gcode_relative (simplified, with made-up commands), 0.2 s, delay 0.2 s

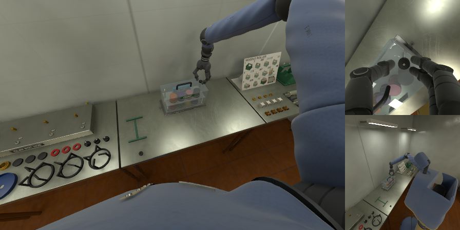R 963 -276 216, 0 0 -100, -62 -79 0, 36, tips 0 -30 176, 15 29 178, -15 28 178. Base. Head -2 54. Camera 133 -9 885, 58 -2 -81, -4 -100 0

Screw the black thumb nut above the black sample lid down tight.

G91 G1 X-0.7 Y0.5 Z-0.7 A0.0 B-0.1 C20.3 S29.9
M100 (thumb) 0.0 1.8 -1.0
M100 (index) 0.0 -2.2 -1.0
M100 (middle) 0.0 -2.3 -1.0
